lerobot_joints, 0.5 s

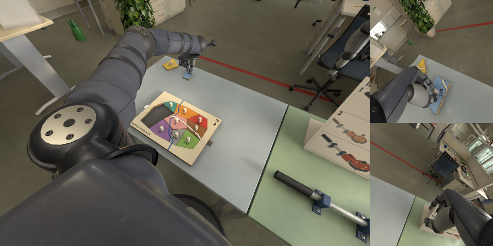R joints 105 12 -81 79 -112 90 -115, 611 13 331, 0 0 -100, 100 0 0, 12, tips 15 28 124, 16 66 126, 6 43 74, -10 40 66, -21 39 60. L joints 88 47 -116 50 67 -64 93, 642 564 34, 0 0 -100, -26 -97 0, 5, tips 15 -32 124, 16 -60 126, 6 -44 74, -10 -40 66, -21 -39 60. Torso joints 557. Base. Head 45 55. Camera 101 52 557, 40 41 -82, 71 -70 0
{"right_j1.pos": 105.1, "right_j2.pos": 12.3, "right_j3.pos": -81.0, "right_j4.pos": 79.3, "right_j5.pos": -111.7, "right_j6.pos": 89.9, "right_j7.pos": -114.6, "right_grip.pos": 12, "right_thumb_x.pos": 15.1, "right_thumb_y.pos": 27.6, "right_thumb_z.pos": 124.1, "right_index_x.pos": 15.6, "right_index_y.pos": 65.5, "right_index_z.pos": 125.8, "right_middle_x.pos": 6.3, "right_middle_y.pos": 43.5, "right_middle_z.pos": 74.3, "right_ring_x.pos": -9.9, "right_ring_y.pos": 40.4, "right_ring_z.pos": 65.8, "right_little_x.pos": -21.3, "right_little_y.pos": 39.0, "right_little_z.pos": 59.6, "left_j1.pos": 87.7, "left_j2.pos": 46.6, "left_j3.pos": -115.5, "left_j4.pos": 50.4, "left_j5.pos": 66.6, "left_j6.pos": -64.4, "left_j7.pos": 92.6, "left_grip.pos": 5, "left_thumb_x.pos": 14.8, "left_thumb_y.pos": -31.8, "left_thumb_z.pos": 124.5, "left_index_x.pos": 15.7, "left_index_y.pos": -60.0, "left_index_z.pos": 125.9, "left_middle_x.pos": 6.3, "left_middle_y.pos": -43.5, "left_middle_z.pos": 74.2, "left_ring_x.pos": -10.3, "left_ring_y.pos": -40.1, "left_ring_z.pos": 66.1, "left_little_x.pos": -21.1, "left_little_y.pos": -39.2, "left_little_z.pos": 59.5, "t1.pos": 556.7, "forward.pos": 0.0, "left.pos": 0.0, "turn_left.pos": 0.0, "pan.pos": 45.2, "tilt.pos": 55.1}

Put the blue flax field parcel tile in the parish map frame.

{"right_j1.pos": 105.1, "right_j2.pos": 12.3, "right_j3.pos": -81.0, "right_j4.pos": 79.4, "right_j5.pos": -111.7, "right_j6.pos": 89.9, "right_j7.pos": -114.6, "right_grip.pos": 13, "right_thumb_x.pos": 15.2, "right_thumb_y.pos": 27.2, "right_thumb_z.pos": 125.0, "right_index_x.pos": 15.5, "right_index_y.pos": 65.5, "right_index_z.pos": 125.8, "right_middle_x.pos": 6.3, "right_middle_y.pos": 43.5, "right_middle_z.pos": 74.4, "right_ring_x.pos": -9.9, "right_ring_y.pos": 40.5, "right_ring_z.pos": 65.8, "right_little_x.pos": -21.0, "right_little_y.pos": 39.0, "right_little_z.pos": 59.7, "left_j1.pos": 87.1, "left_j2.pos": 46.4, "left_j3.pos": -115.4, "left_j4.pos": 49.9, "left_j5.pos": 66.5, "left_j6.pos": -64.0, "left_j7.pos": 92.8, "left_grip.pos": 0, "left_thumb_x.pos": 15.6, "left_thumb_y.pos": -38.6, "left_thumb_z.pos": 122.9, "left_index_x.pos": 16.8, "left_index_y.pos": -51.4, "left_index_z.pos": 123.8, "left_middle_x.pos": 6.3, "left_middle_y.pos": -43.6, "left_middle_z.pos": 71.2, "left_ring_x.pos": -10.3, "left_ring_y.pos": -40.1, "left_ring_z.pos": 63.1, "left_little_x.pos": -21.1, "left_little_y.pos": -39.2, "left_little_z.pos": 57.5, "t1.pos": 556.7, "forward.pos": 0.0, "left.pos": 0.0, "turn_left.pos": 0.0, "pan.pos": 45.2, "tilt.pos": 55.1}
